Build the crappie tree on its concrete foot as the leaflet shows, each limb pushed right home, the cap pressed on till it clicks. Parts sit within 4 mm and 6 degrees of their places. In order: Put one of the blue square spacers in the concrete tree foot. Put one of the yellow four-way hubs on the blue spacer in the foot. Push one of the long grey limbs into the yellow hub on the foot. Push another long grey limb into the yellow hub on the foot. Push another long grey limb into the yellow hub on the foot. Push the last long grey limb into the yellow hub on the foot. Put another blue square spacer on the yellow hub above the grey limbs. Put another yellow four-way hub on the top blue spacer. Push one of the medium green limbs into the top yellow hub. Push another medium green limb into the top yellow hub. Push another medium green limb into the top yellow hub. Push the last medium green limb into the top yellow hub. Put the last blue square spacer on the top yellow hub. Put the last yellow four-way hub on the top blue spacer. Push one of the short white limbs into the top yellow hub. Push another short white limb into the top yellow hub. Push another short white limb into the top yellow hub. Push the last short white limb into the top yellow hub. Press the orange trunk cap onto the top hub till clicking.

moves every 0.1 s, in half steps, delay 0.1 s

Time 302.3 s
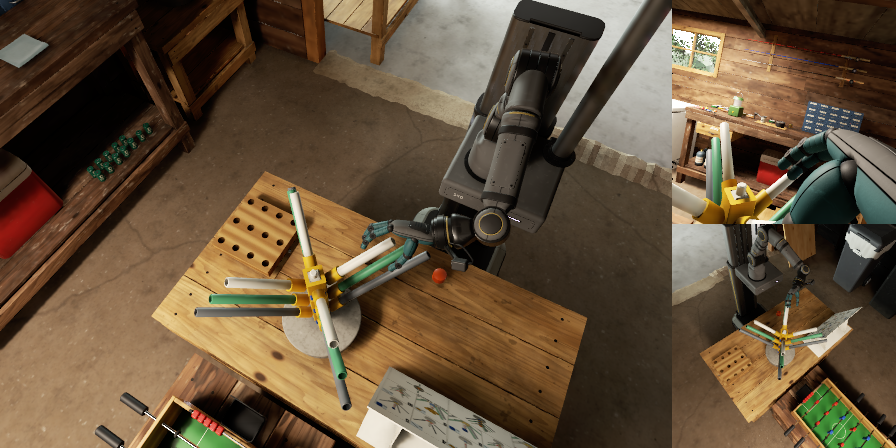C560 R517692344439573469426461555058t512504604i518574605m503574606e590646416

R588524580507524483500
R586540576506522481500
R582558567506520481500
R576570561504518482500
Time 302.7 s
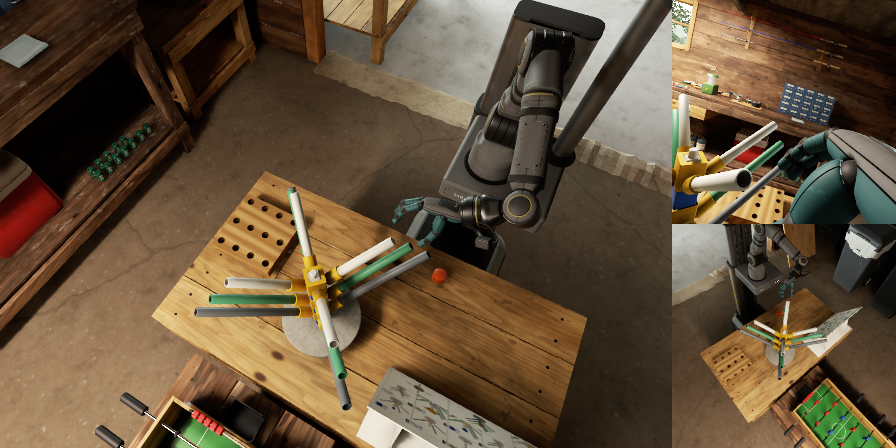C560 R532694357442578478430466563058t512504604i518574605m503574606e597642425

R570582553504518482500
R564592547501516481500
R560602540501514481500
R555606534501512481500
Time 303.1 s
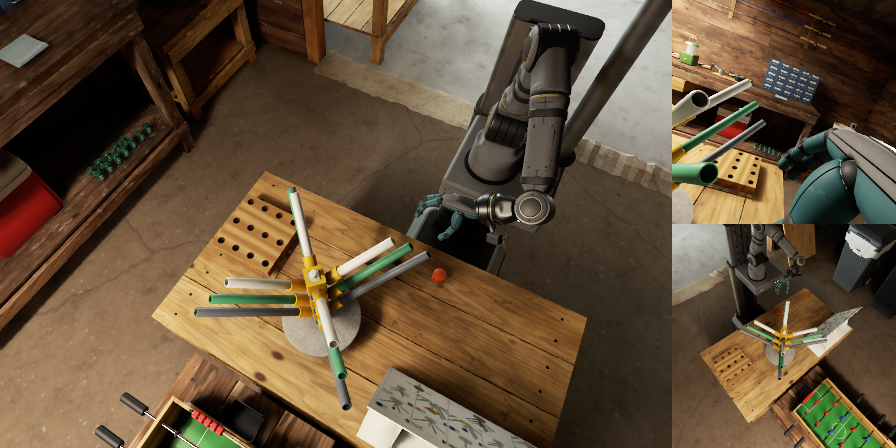C560 R547710369449585486435473571058t512504604i518574605m503574606e599642427

R547610529499510482500
R543612525499508482500
R538616520498508483500
R537616519498508483500
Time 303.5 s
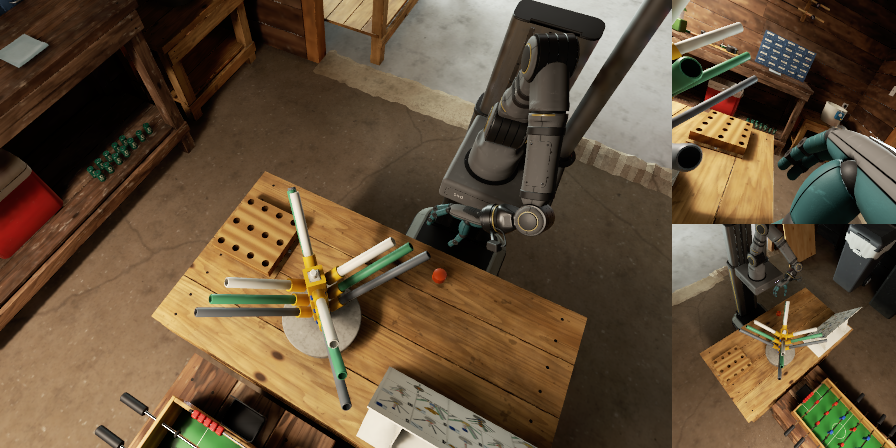C560 R556727374456589489437479574058t512504604i518574605m503574606e597643421

R534618513497506481500
R532618513495506482500
R528618510495504482500
R527618508495504482500
